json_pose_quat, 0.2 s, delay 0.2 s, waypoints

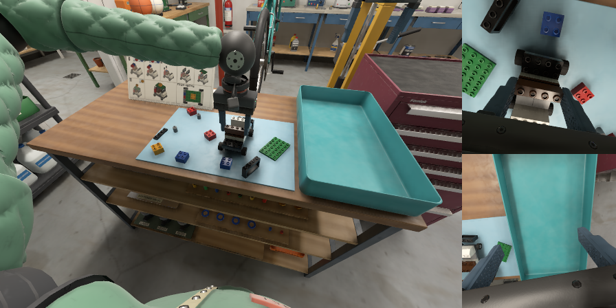R 736 -305 297, 0 0 -100, 0 -100 0, 110. L 567 44 84, 0 0 -100, 19 98 0, 63. Camera 142 7 415, 69 8 -72, 11 -99 0
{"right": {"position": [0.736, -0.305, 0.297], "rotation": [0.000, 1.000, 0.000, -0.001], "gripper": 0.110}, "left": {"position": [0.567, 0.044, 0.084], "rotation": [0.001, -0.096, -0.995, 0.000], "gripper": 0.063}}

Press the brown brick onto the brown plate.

{"right": {"position": [0.736, -0.304, 0.297], "rotation": [0.001, 1.000, 0.000, -0.001]}, "left": {"position": [0.567, 0.044, 0.076], "rotation": [0.000, -0.103, -0.995, 0.001], "gripper": 0.053}}
